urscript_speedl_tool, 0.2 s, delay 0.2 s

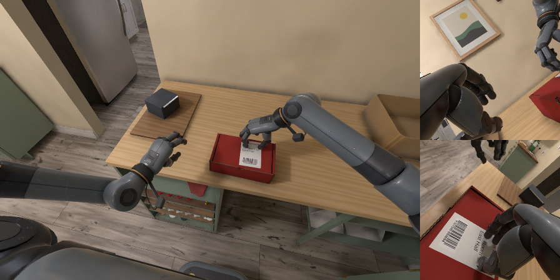R 161 517 410, -1 100 0, -96 -1 28, 32, tips 18 23 123, 26 71 124, 6 72 125, -13 40 67. L -103 480 366, 38 62 68, -31 78 -54, 31, tips 16 -23 123, 26 -70 125, 6 -71 125, -13 -40 66. Base. Head 12 50. Camera 1409, 0 77 64, 100 0 0

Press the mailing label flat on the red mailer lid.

speedl(in_tool([0.006, 0.001, 0.013, 0.00, 0.00, 0.00]), a=5) # right
rq_move(170) # right
set_thumb([0.000, 0.000, 0.000]) # right
set_index([0.000, 0.000, 0.000]) # right
set_middle([0.000, 0.000, 0.000]) # right
set_ring([0.000, 0.000, 0.000]) # right
speedl(in_tool([0.000, 0.000, 0.000, 0.00, 0.00, 0.00]), a=5) # left
rq_move(172) # left
set_thumb([0.000, 0.000, 0.000]) # left
set_index([0.000, 0.000, 0.000]) # left
set_middle([0.000, 0.000, 0.000]) # left
set_ring([0.000, 0.000, 0.000]) # left
set_base([0.000, 0.000, 0.00])
set_head([0.00, 0.00])
